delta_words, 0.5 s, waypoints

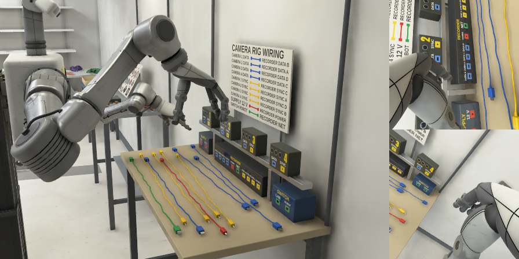R 7 237 979, 0 100 0, 93 0 36, 104, tips 9 -10 133, 25 112 135, 7 113 135, -11 113 131. L -78 478 1790, 32 77 56, -87 0 49, 73, tips 9 10 133, 17 -111 135, 7 -47 81, -11 -44 71. Base. Camera 652, 0 27 96, 100 0 0

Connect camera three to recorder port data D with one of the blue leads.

R right 0 tipaway 0 close 21i493500499m499447473r500446481 L up 1 tipaway 0 close 1t500500500i500498500m500500499r500500501 B500500500
